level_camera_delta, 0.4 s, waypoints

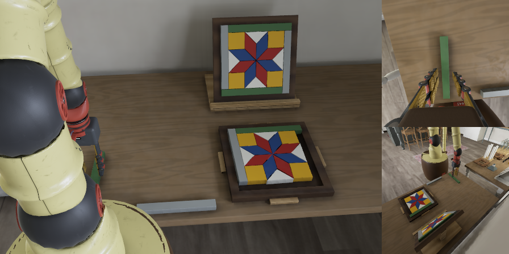R -279 804 660, 1 100 0, 100 -1 1, 40. Base. Camera 870, 0 70 72, 100 0 0

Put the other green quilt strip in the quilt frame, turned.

R500533502500500500500 B500500500
